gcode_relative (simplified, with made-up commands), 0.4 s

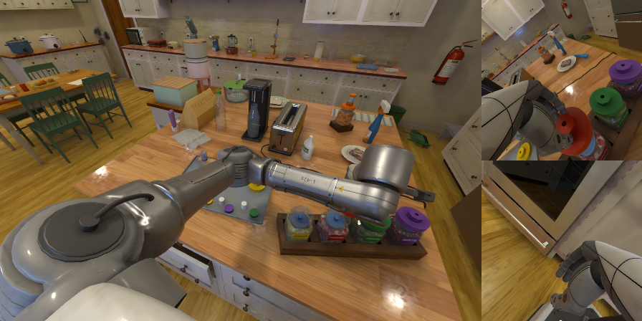R -20 -319 471, 0 1 -100, -93 -37 0, 30, tips 15 28 134, 25 74 135, 6 74 135, -11 74 131. L 598 -21 1160, 0 0 -100, -99 -17 0, 31, tips 15 -27 134, 26 -74 136, 6 -73 135, -12 -47 60. Base. Head 35 40. Camera 124 47 1601, 63 44 -64, 57 -82 0

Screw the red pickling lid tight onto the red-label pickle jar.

T1 G91 G1 X0.0 Y0.0 Z0.0 A0.0 B0.0 C0.0 S29.7
T2 G91 G1 X-1.4 Y8.5 Z-46.8 A0.0 B0.0 C0.0 S15.5
T2 M100 (thumb) 0.4 -2.1 -1.0
T2 M100 (index) -0.2 1.0 -0.5
